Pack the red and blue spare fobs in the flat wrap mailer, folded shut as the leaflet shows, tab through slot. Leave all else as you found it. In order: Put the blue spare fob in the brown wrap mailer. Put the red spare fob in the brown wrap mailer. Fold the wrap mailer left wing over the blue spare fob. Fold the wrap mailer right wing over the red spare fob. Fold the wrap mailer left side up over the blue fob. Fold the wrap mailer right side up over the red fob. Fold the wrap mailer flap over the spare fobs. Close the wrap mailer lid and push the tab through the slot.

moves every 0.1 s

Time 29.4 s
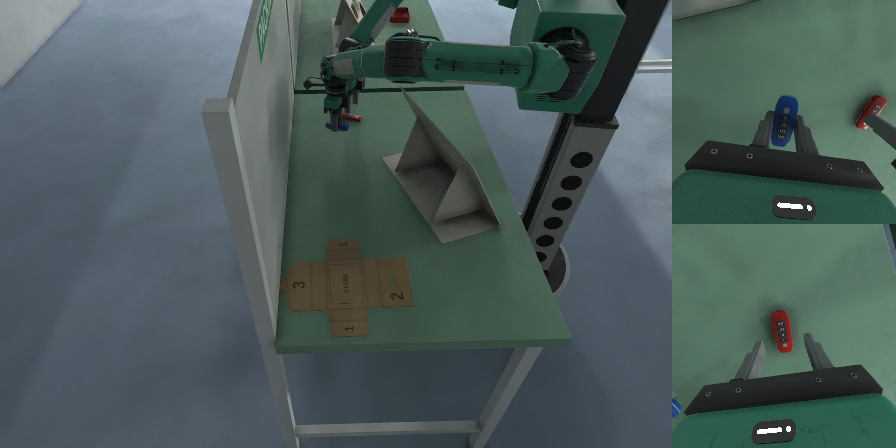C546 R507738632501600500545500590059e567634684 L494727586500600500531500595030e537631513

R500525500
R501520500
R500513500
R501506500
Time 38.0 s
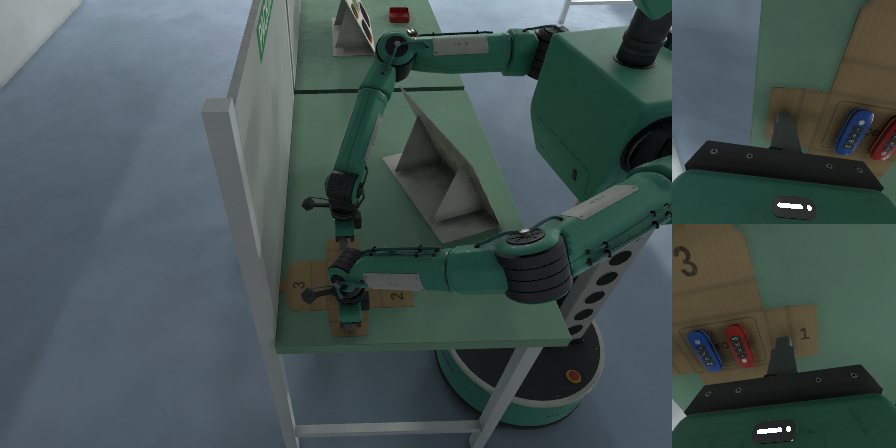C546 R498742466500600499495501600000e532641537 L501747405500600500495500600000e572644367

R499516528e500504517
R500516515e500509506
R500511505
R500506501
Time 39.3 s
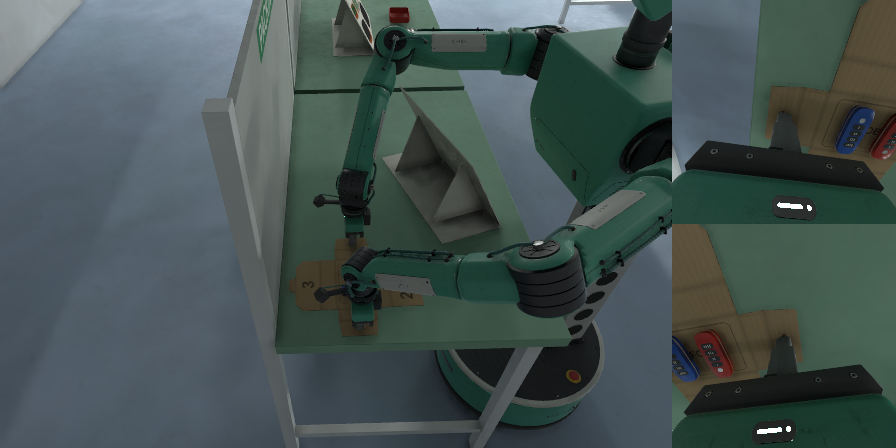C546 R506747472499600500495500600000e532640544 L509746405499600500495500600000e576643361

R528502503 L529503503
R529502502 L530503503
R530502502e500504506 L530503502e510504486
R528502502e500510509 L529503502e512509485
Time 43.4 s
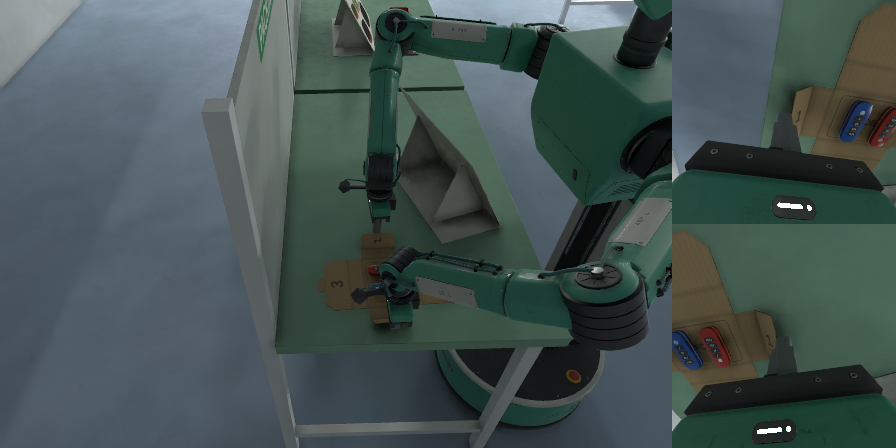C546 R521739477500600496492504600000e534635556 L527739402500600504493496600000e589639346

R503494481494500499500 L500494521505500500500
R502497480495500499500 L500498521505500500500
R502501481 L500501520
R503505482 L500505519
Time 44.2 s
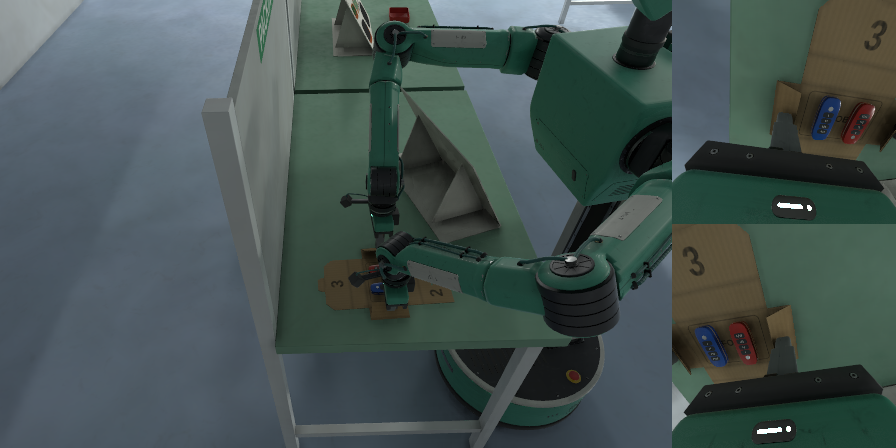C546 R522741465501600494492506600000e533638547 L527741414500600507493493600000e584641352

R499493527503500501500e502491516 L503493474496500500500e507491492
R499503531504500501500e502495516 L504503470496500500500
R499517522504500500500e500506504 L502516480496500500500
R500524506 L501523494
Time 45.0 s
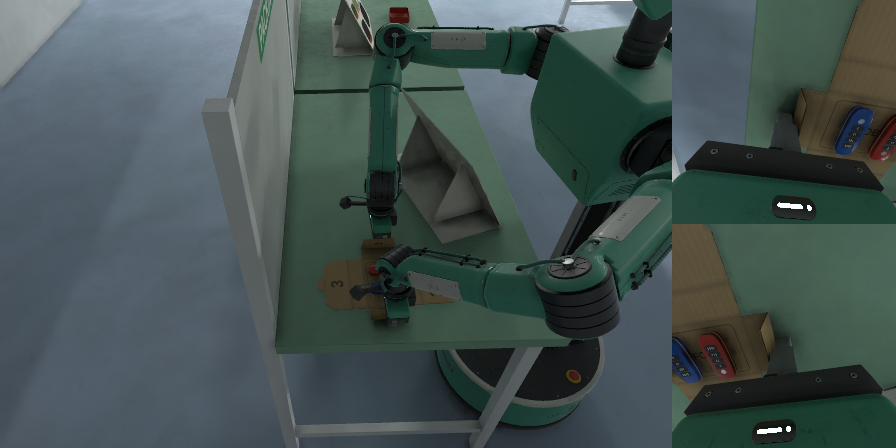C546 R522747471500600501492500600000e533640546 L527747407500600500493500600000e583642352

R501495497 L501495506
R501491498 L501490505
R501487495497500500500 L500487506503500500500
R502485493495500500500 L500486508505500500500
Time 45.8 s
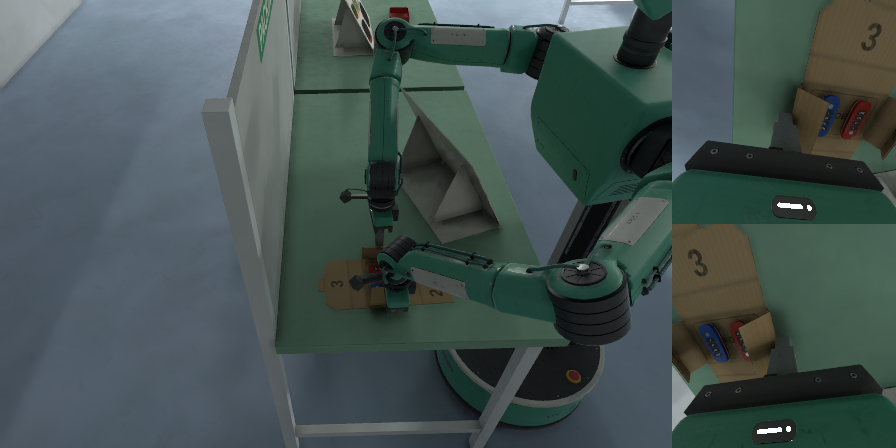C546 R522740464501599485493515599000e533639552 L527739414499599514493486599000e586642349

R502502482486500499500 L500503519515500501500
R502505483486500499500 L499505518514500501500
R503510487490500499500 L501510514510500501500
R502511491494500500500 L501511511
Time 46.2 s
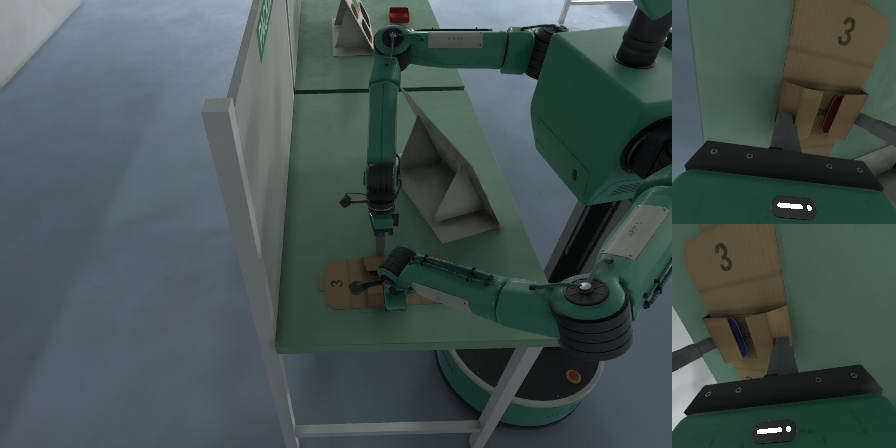C546 R523742457503595468493532594000e533646555 L526742421498595533493467594000e589648347

R501508495 L501508506502500500500
R501500499 L501500502
R501483499499500500500 L500483502501500500500
R501469496e500483503 L500469505501500500500e500495499
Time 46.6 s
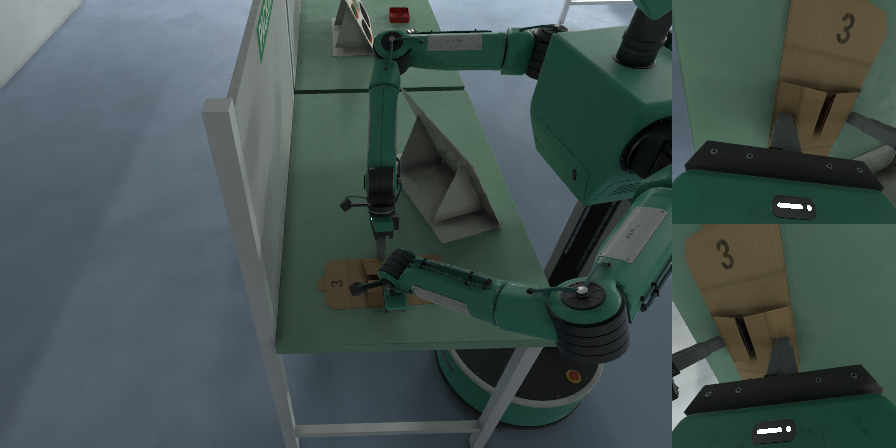C546 R523742456503594465493535593000e533646556 L526742423498594535493465593000e589649347

R502472494498500500500e500486501 L501472508502500501500e501488498
R502487492498500500500e499496497 L502487509502500501500
R501505493 L500505508
R501515495 L500515506
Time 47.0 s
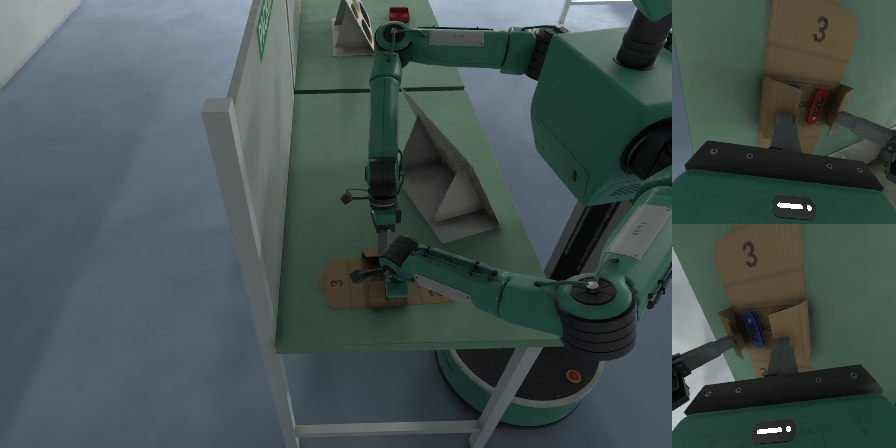C546 R524736453503593463493537593000e533643555 L526736426497593537494463593000e589647346

R500504501 L500503501
R501488505501500500500 L501487496499500500500e500492500
R502485505 L501485497e499490500
R502492502 L501493500499500500500
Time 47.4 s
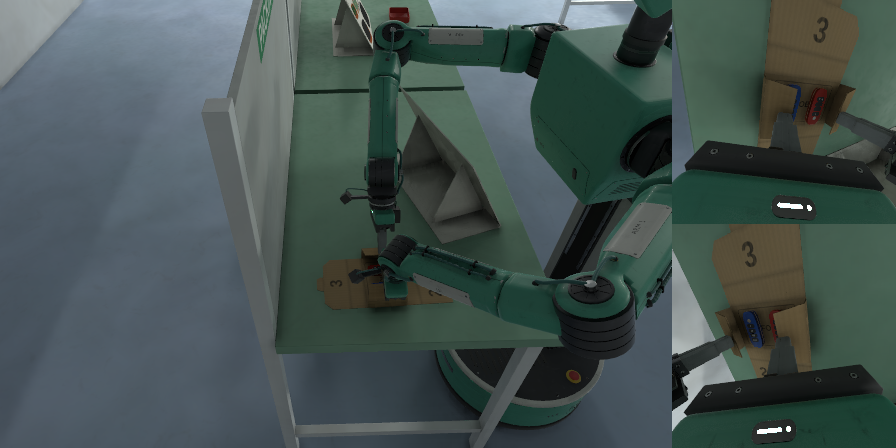C546 R523734453502593464493536593000e533641555 L526734425497593536494464593000e589645346

hold
hold
hold
L502499500
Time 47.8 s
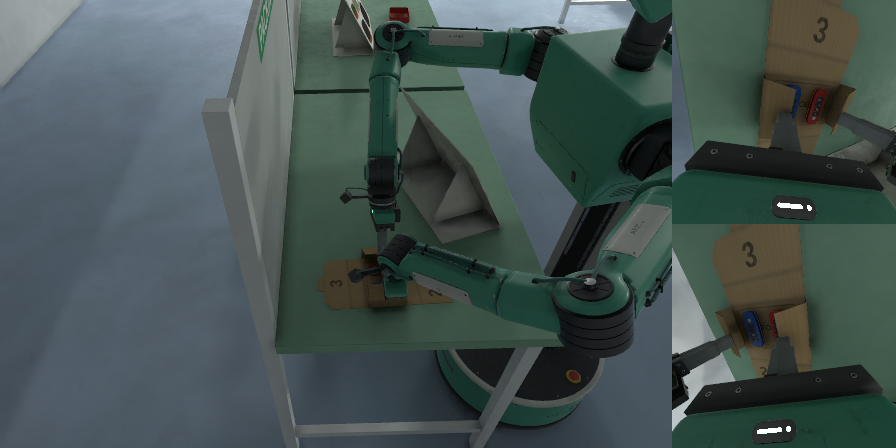C546 R523734453503593464493536593000e533642556 L526734426498593536493464593000e588645347

hold
hold
hold
R502494508502504499500 L500493493499504501500
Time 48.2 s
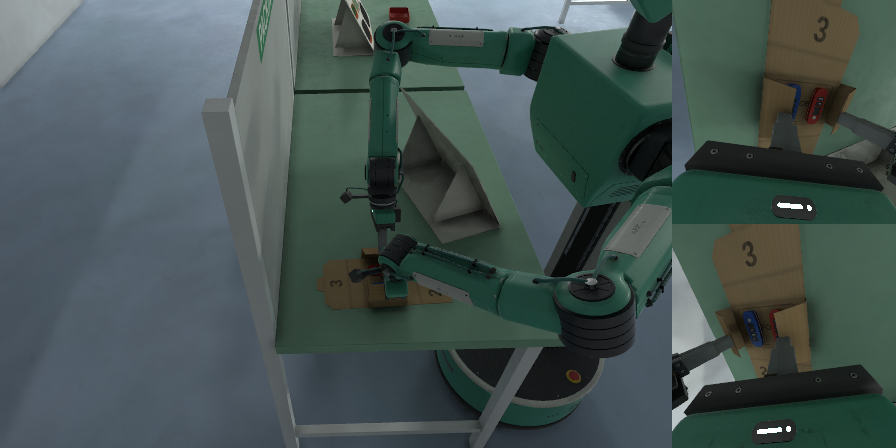C546 R523734453503593464493536593000e533642556 L526734425498593536493464593000e589645346

R505488515503509497500 L499487486498509503500
R516484517505515495500 L491483484495516506500
R530486515507521492500 L482485487493522507500
R542492510509529490500 L472491493491529508500e480498519
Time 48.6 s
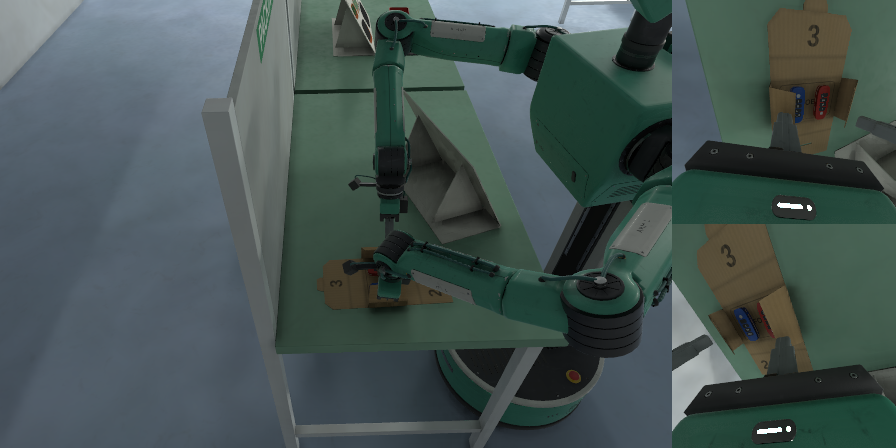C546 R528730459502595469511531594000e534635559 L523729420498595531512469594000e589643346

R549500504510534488500 L467499499490534508500e473499528
R553506496513538487500e497493465 L464506507489539508500e467503535
R553510490515540487500e496499456 L464510513488541507500e465508541
R551513482515541488500e497506449 L466513519489542506500e466512546
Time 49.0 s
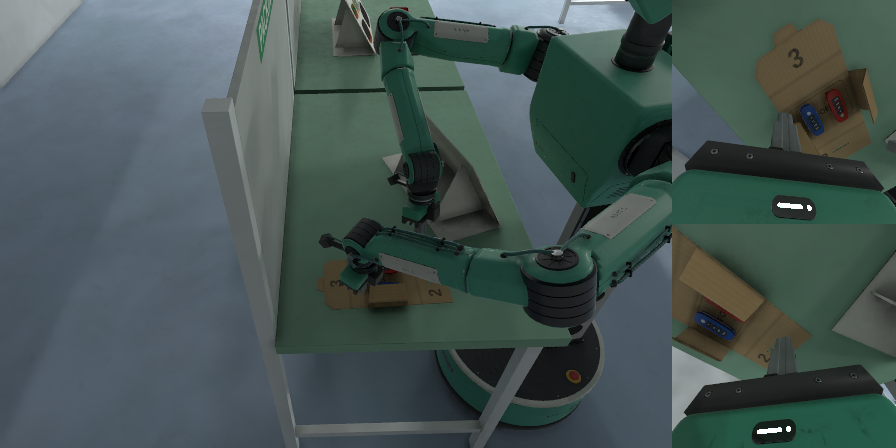C546 R548731459506598483560510579000e533632546 L509730420499598518560486578000e577644360

R547517478514541489500e500513448 L469516524490541505500e470514550
R539519476513538491500e502517450 L475519528491538503500e473515550
R530519476512533493500 L481520527492534502500
R520518479509527496500 L488519523494528501500
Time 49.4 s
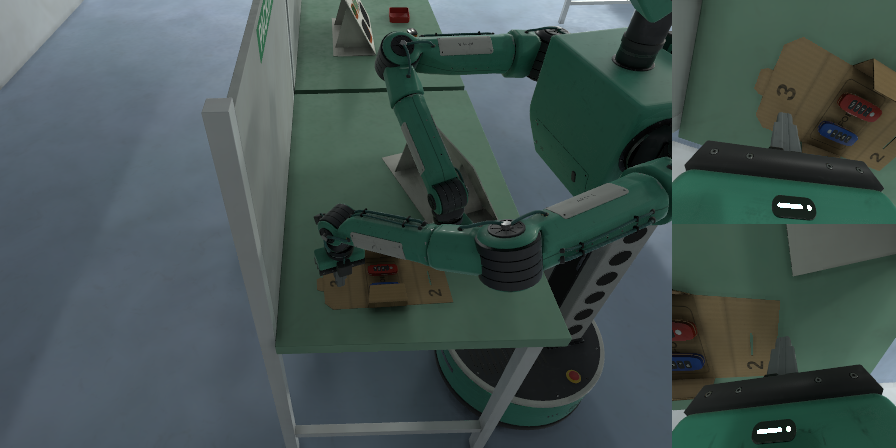C546 R567739448516599499595485528000e534638524 L495738432501600503596499527000e566649379

R512517485506521498500 L493517517497522501500
R506514491503512499500 L497514510499513501500
R503511496 L500512505
R501509499 L501511502
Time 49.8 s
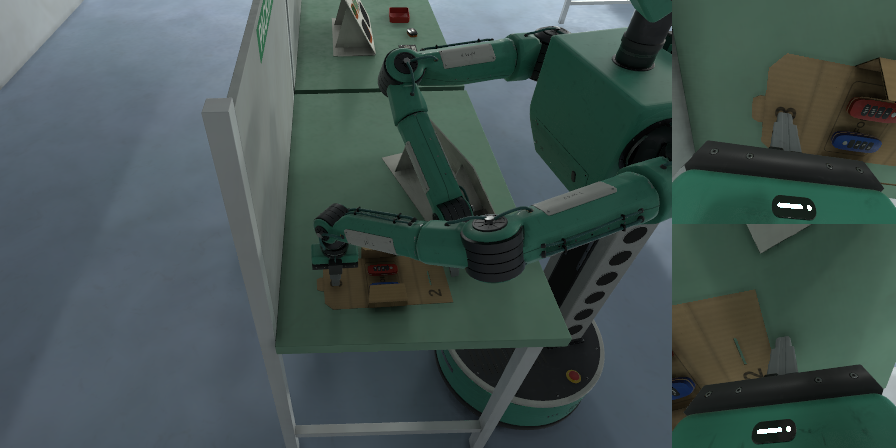C546 R570746443518598501598482507000e535643517 L493745436500600500600500507000e564655386

R501508501 L501511501
R500504501 L501507500
hold
hold
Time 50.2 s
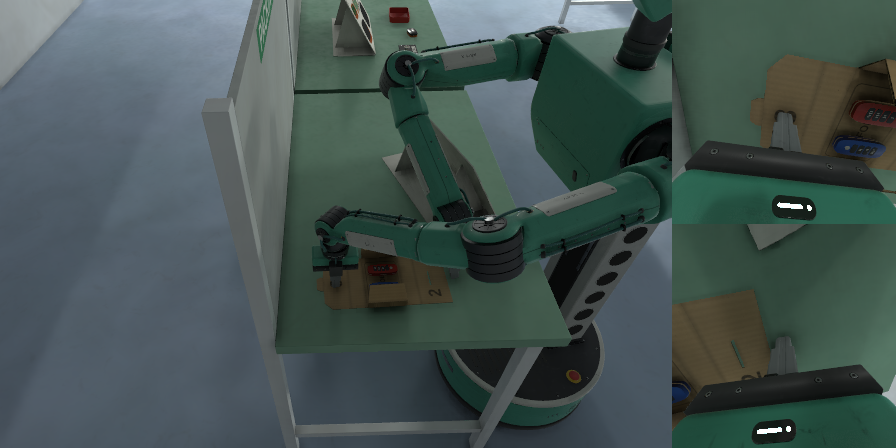C546 R570747443517598501598483508000e535644517 L493746436500600500600500507000e564656387

R494501499500500500500
R489500498
R488500498
R494499500
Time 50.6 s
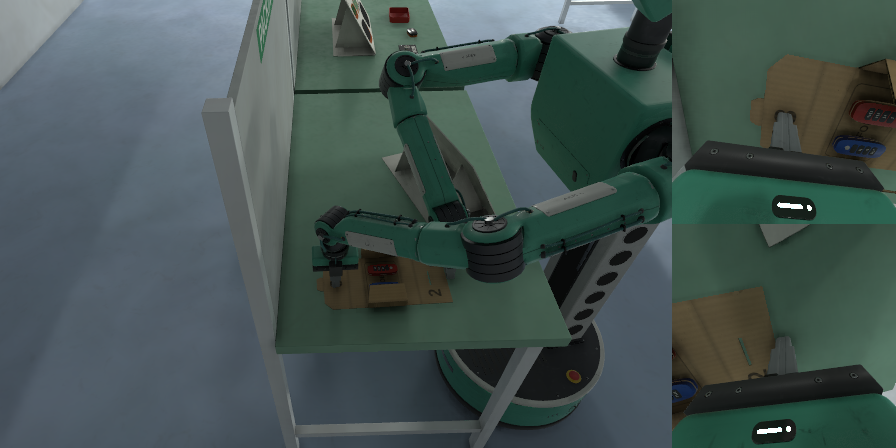C546 R568747443518598501598482508000e535645518 L493746436500600500600500507000e564656387

R498495500500501501500
R499490500500501503500
R498485500500500504500
R497482500499499505500
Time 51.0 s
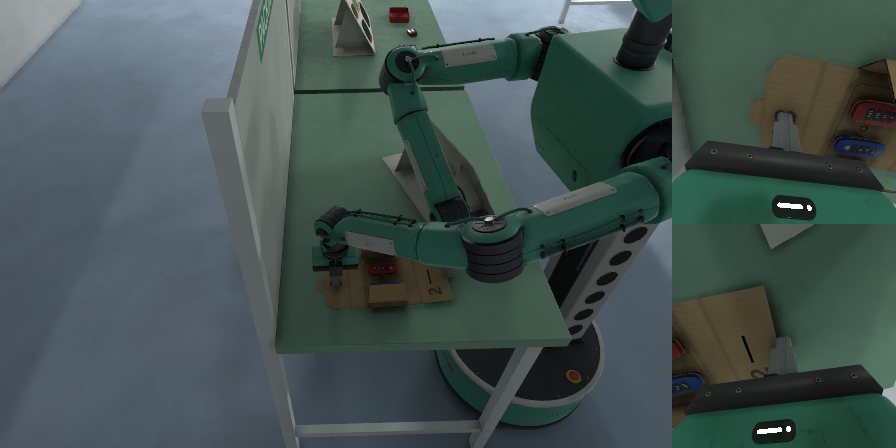C546 R567744443515599501599485507000e535641517 L493746436500600500600500507000e564656387

R495481500499500506500
R493481500499500507500
R491482500500500508500e503478496
R488483500500500509500e504477495
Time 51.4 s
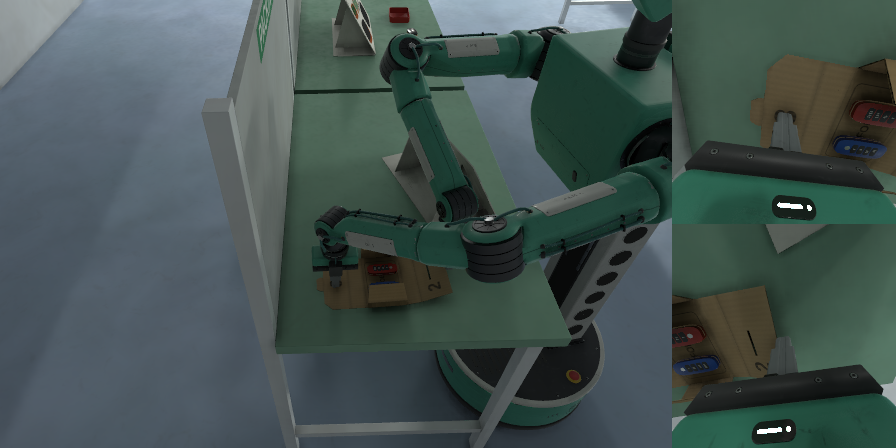C546 R565736443505600500600495507000e536633517 L493746436500600500600500507000e564656387

R484486499499500509500
R482490499499500508500
R486495500
hold
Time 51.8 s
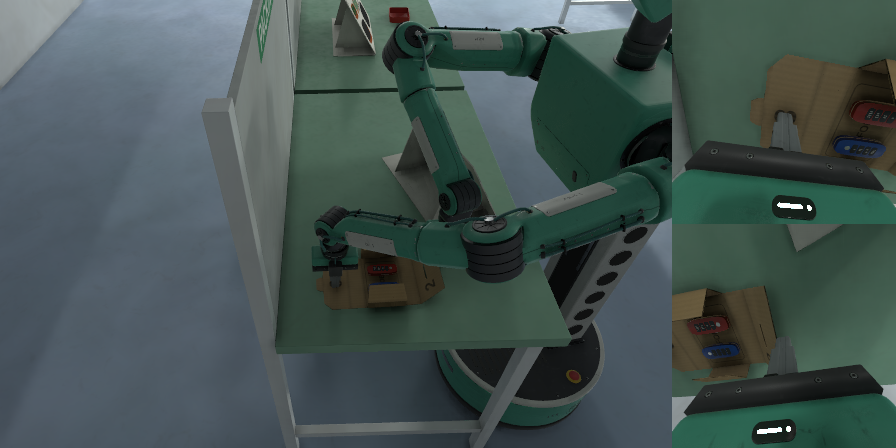C546 R559731442496600499600505507000e537627516 L493746436499600500600501507000e564656387

hold
hold
hold
R485497500500500503500
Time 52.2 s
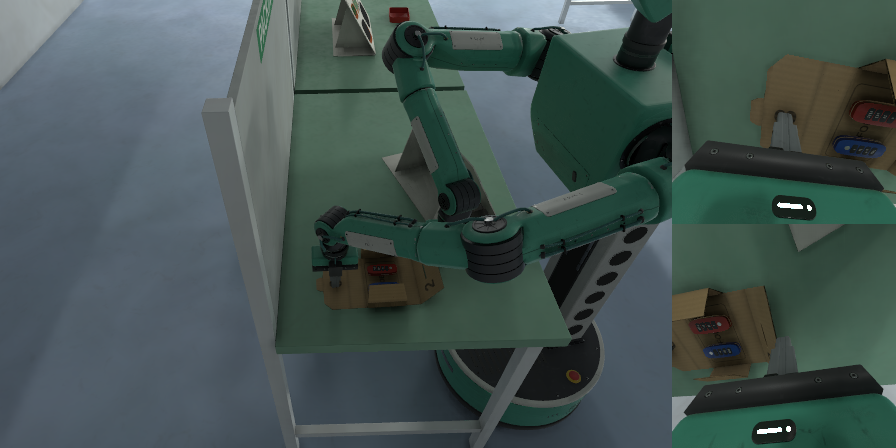C546 R559731442495600499600505507000e537626516 L493746436499600500600501507000e564656387

R471495499500500505500
R463502498500500505500
R468512498499500504500
R483525499499500503500
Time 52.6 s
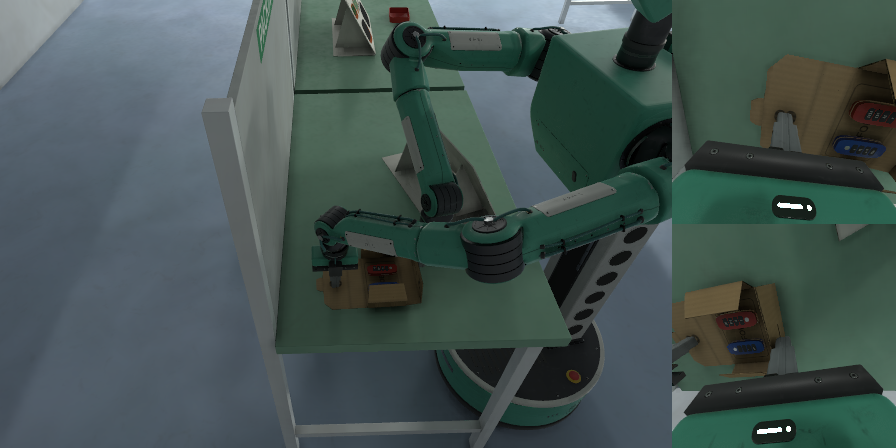C546 R545733441489599499599511507000e537627518 L493746436500600500600500507000e564656387

R499534501
R509535501500500499500e500523490
R511527501500500497500e500519493
R504516501
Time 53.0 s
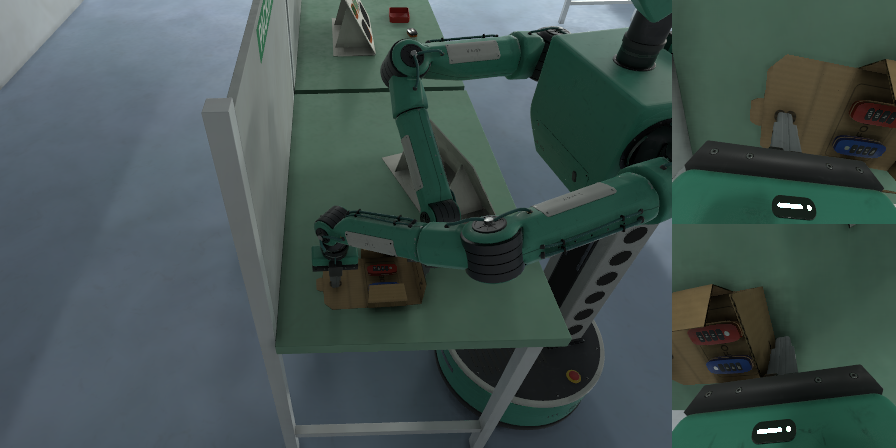C546 R548746442491600499599509507000e536636514 L493746436500600501600500507000e564656387

R495504500
R493498500
R496495500
R495491500500500502500
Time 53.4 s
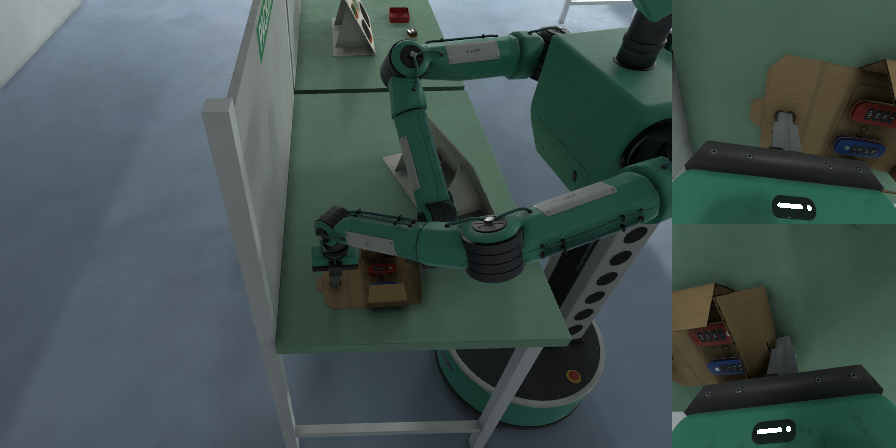C546 R547746441491600499599509507000e536637515 L493746436499600500600501507000e564656387

R493487500500500504500
R489485500500500507500
R488486499499500509518
R503492501499500510500
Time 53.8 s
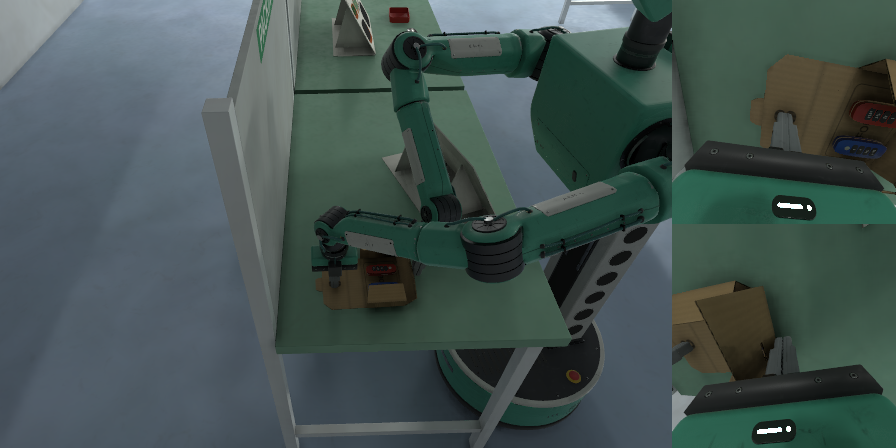C546 R544740441482598498598518507012e537631514 L492746436499600500600501507000e564656387

R522497502499500509535
R527497503500500507500
R519492502500500506508
R499492500499500510500
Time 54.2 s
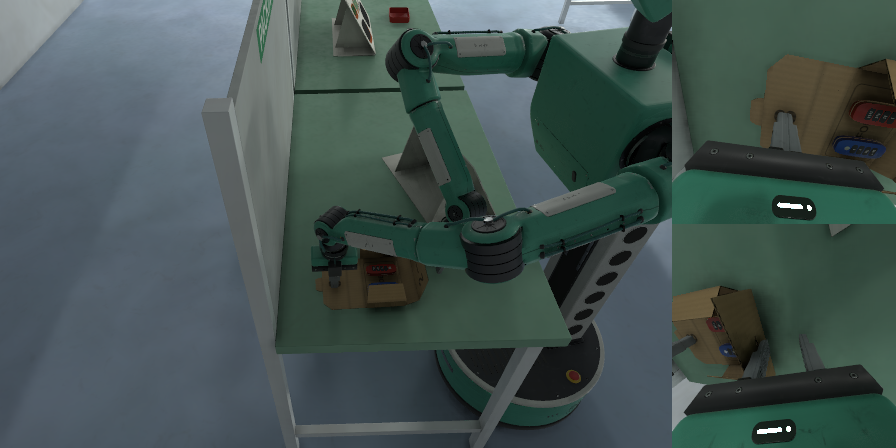C546 R552738442471596498596529506044e539627509 L492746436499600500600501507000e564656387

R481496499499500514500e503498493
R474500499499500515500e499510499 L504507501
R477503499499500514500e496520502 Le499504504
R482505499499500512500e497522500
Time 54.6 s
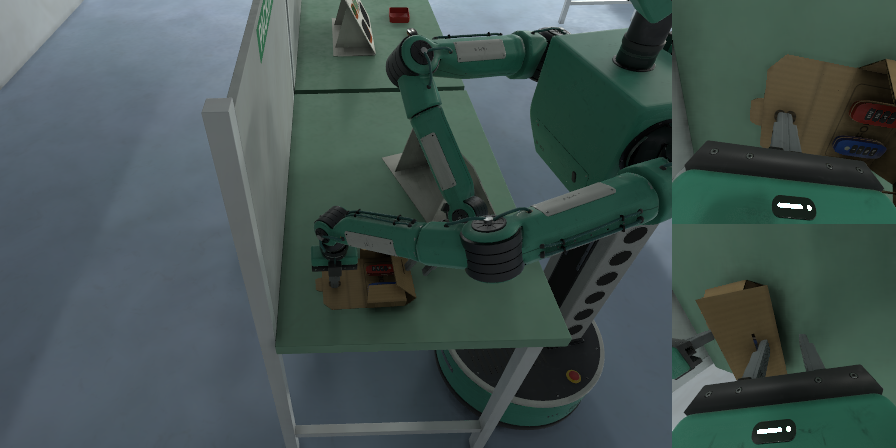C546 R543739441452588496587548506043e539630507 L492746436499600500600501507000e563656387

R484505499499500510500e498516500
R483504499500500508500e499511499
R483503499500500506490e499505501
R483501499
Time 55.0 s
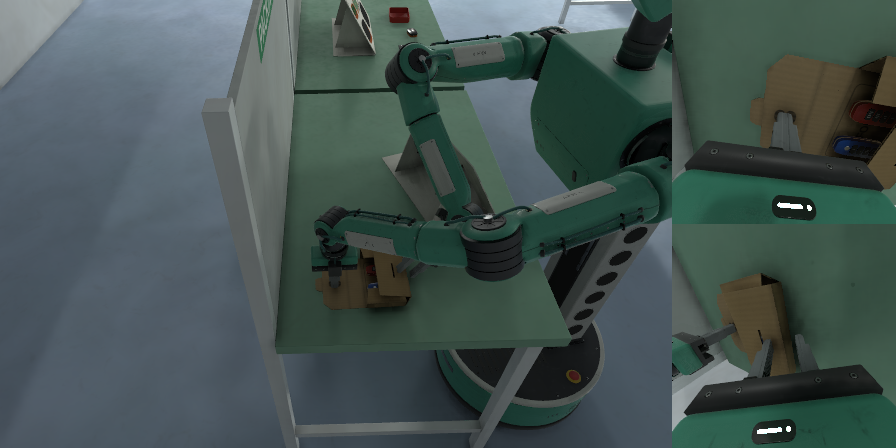C546 R536740441443582496582557506034e539634507 L492746436499600500600501507000e563655387

R485500500
R489500500
R495502500
R499504500
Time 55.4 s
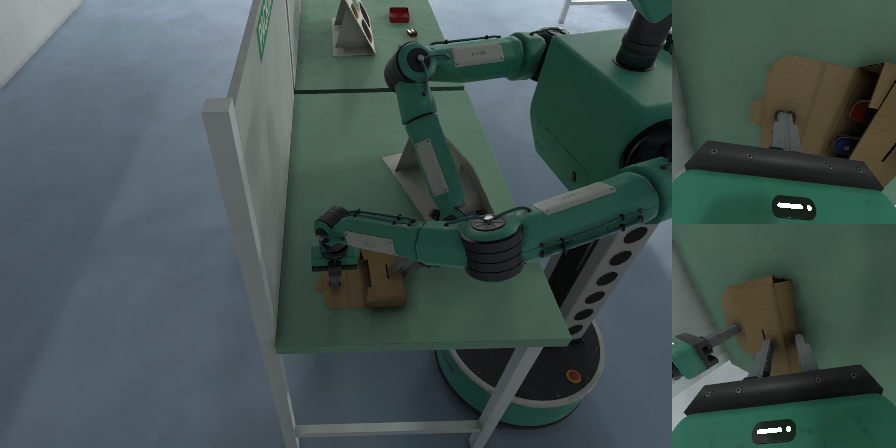C546 R532740440443582496582557506034e539635508 L492746436499600500600501507000e563655387

R501505500 L504506501
R501505500 L501500502499500502500
R502505501500500499503 L495494504499499505500
R503505501 L481489503500499509500
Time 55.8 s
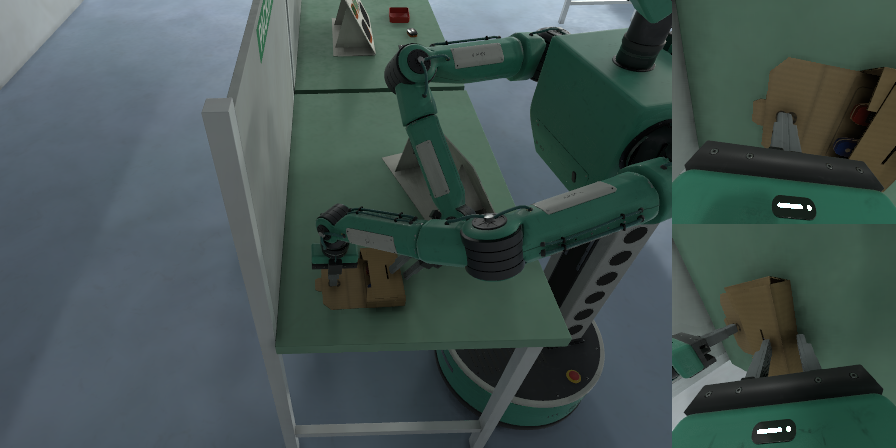C546 R532740440442581496581558506038e539635507 L490745437494600499600506508000e563654387

R504505501 L469488499499500512500
L467495498499500512500e496501513
L472503499499500510500
L484509499500500506500
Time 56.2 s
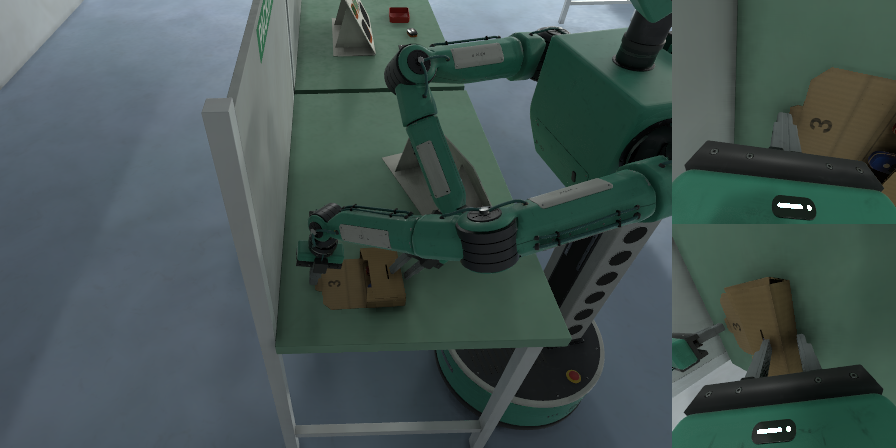C546 R533740440441581496581559505038e539635507 L477744436479598498597521507000e562654391

L494512499
L499507500500500501500
hold
L501503501
hold
L502503501
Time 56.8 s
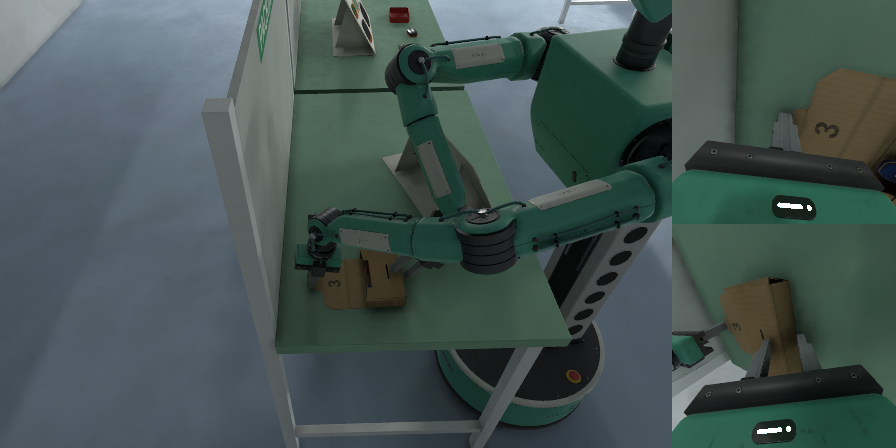C546 R533740440441581496581559505038e539635507 L477746436477597498597523507000e562657392

R503504501 L505502501500500499500
L508501502500501498500
L509500502
hold
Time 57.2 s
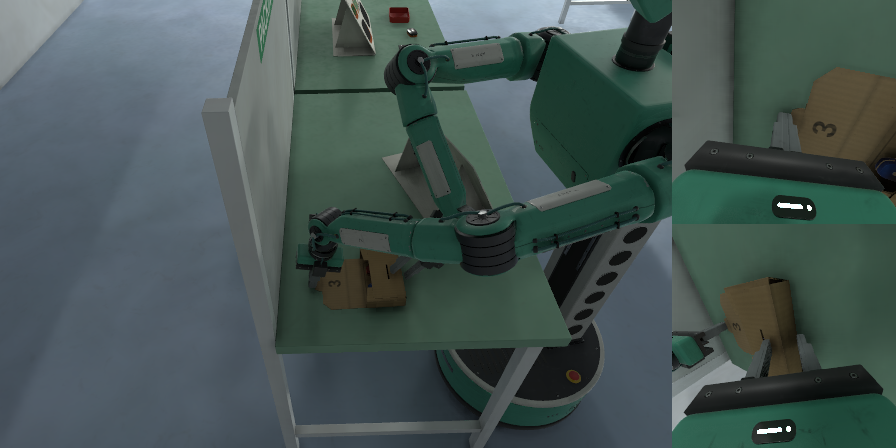C546 R533740440441581496581559505038e539635507 L478746436478598499597522507000e562656391

L506497502500500497500
L506494502500500495500
L506493502500500492500
L508495501501500490500
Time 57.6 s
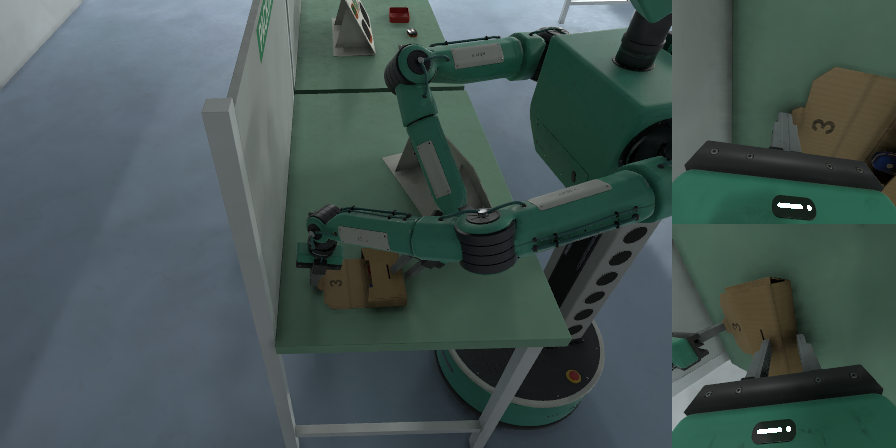C546 R533740440442581496581559505038e539635507 L479745436484599498598516507000e562656392

L510496502501500488500
L512498502501500486500
R500504501 L513500502501500488500
L514505502501500492500
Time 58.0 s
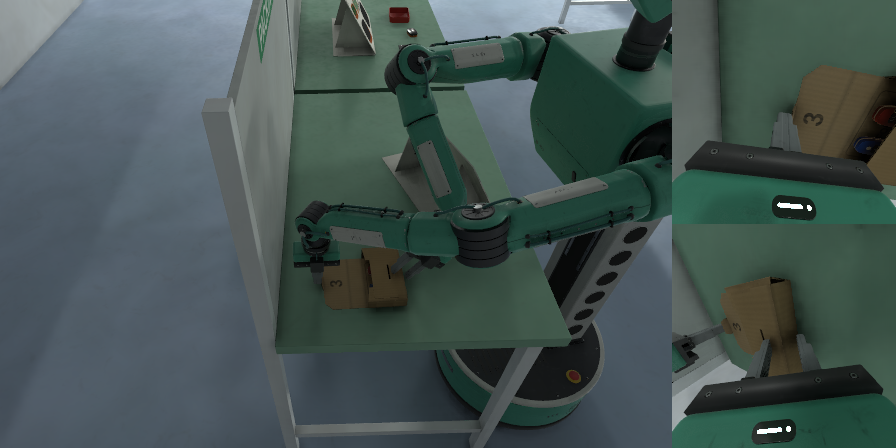C546 R534740440442581496581558506038e539635507 L482743437500600500600500507000e561658397

L514508502500500498500e501502497
L514509501500500502500e501499490
L509507501
L504504500
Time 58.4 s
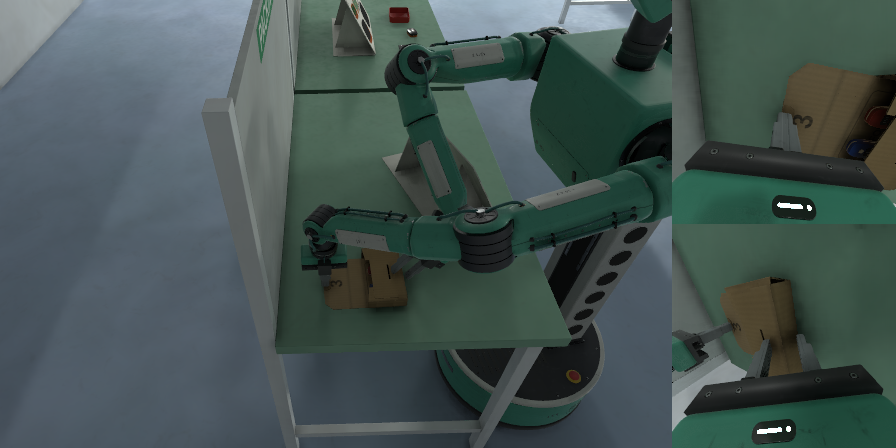C546 R534740440442581496581558506038e539635507 L486746437500600500600500507000e562657393

hold
hold
L500492500
L496483500500500500500
